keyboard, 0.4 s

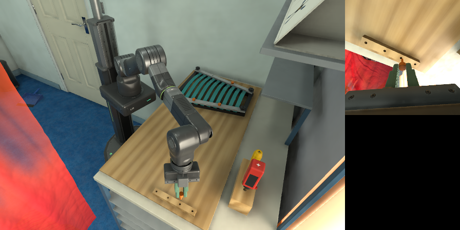R 36 658 327, 2 97 -23, 100 0 8, 15. Base. Camera 745, 1 67 74, 100 -1 0

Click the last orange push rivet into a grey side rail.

> d24 r16 w84 q8 x15
